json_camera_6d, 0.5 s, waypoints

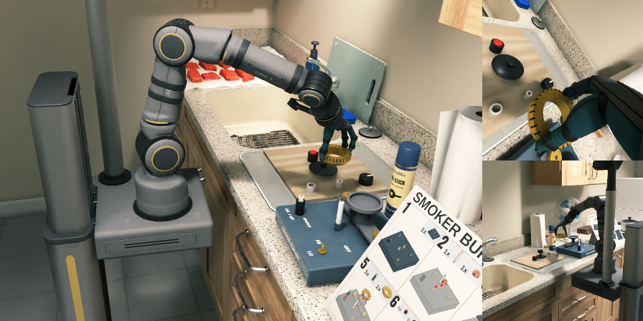R 233 -21 1182, -4 88 48, 82 -24 51, 70, tips 13 -2 106, 19 80 107, 5 81 105. Base. Camera 1611, 4 -88 -47
{"arm": {"position": [0.233, -0.021, 1.182], "rotation": [-0.565, -0.411, 0.716, 0.824, -0.241, 0.512], "gripper": 0.070, "thumb": [0.013, -0.002, 0.106], "index": [0.019, 0.080, 0.107], "middle": [0.005, 0.081, 0.105]}, "base": [0.000, 0.000, 0.000]}

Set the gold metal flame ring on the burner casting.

{"arm": {"position": [0.268, 0.034, 1.091], "rotation": [-0.602, -0.399, 0.692, 0.798, -0.262, 0.543], "gripper": 0.055, "thumb": [0.012, 0.028, 0.106], "index": [0.019, 0.067, 0.108], "middle": [0.005, 0.061, 0.103]}, "base": [0.000, 0.000, 0.000]}
